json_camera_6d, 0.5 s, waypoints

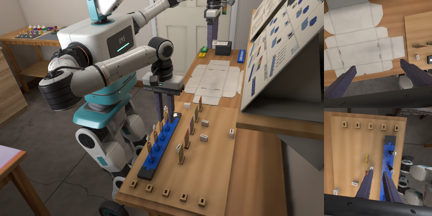R 15 37 831, 7 83 56, -91 -17 38, 28. L 266 -349 1214, 8 82 56, -37 55 -75, 128. Base. Camera 700, -8 -82 -56
{"right": {"position": [0.015, 0.037, 0.831], "rotation": [-0.409, 0.535, -0.739, -0.910, -0.173, 0.378], "gripper": 0.028}, "left": {"position": [0.266, -0.349, 1.214], "rotation": [0.927, 0.145, -0.345, -0.365, 0.549, -0.752], "gripper": 0.128}, "base": [0.000, 0.000, 0.000]}

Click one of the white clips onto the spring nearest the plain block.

{"right": {"position": [0.064, 0.097, 0.900], "rotation": [-0.524, 0.510, -0.682, -0.848, -0.237, 0.474], "gripper": 0.028}, "left": {"position": [0.265, -0.349, 1.214], "rotation": [0.927, 0.145, -0.345, -0.365, 0.548, -0.752], "gripper": 0.128}, "base": [0.000, 0.000, 0.000]}
